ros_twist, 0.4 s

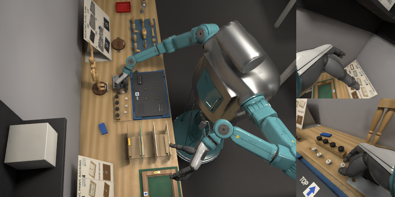R 513 -343 22, 4 57 -82, 100 -8 0, 14, tips 15 27 124, 16 67 125, 6 43 75. L 510 310 609, 79 -37 -49, -37 -92 11, 96, tips 15 12 123, 21 -106 124, 4 -106 125. Base. Camera 705 472 1591, -19 -40 -90, -92 38 3

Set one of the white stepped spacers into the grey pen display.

right_twist: {linear: {x: 0.000, y: 0.001, z: 0.000}, angular: {x: 0.00, y: 0.00, z: 0.00}}
right_gripper: {position: 0.007}
right_thumb: {thumb_x: 0.000, thumb_y: 0.013, thumb_z: 0.000}
right_index: {index_x: -0.001, index_y: -0.012, index_z: -0.001}
right_middle: {middle_x: 0.000, middle_y: 0.000, middle_z: 0.000}
left_twist: {linear: {x: 0.000, y: 0.000, z: 0.000}, angular: {x: 0.00, y: 0.00, z: 0.00}}
left_gripper: {position: 0.096}
left_thumb: {thumb_x: 0.000, thumb_y: 0.000, thumb_z: 0.000}
left_index: {index_x: 0.000, index_y: 0.000, index_z: 0.000}
left_middle: {middle_x: 0.000, middle_y: 0.000, middle_z: 0.000}
cmd_vel: {linear: {x: 0.000, y: 0.000}, angular: {z: 0.000}}
